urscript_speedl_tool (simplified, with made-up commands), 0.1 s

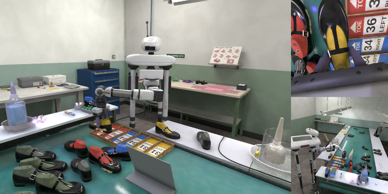R -280 473 1140, 0 100 0, 53 0 85, 56. Base. Camera 1326, 0 24 97, 100 -2 0

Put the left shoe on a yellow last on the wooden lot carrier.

speedl(in_tool([0.007, 0.003, 0.167, 0.00, 0.00, 0.00]), a=5)
rq_move(148)
set_base([0.000, 0.000, 0.00])
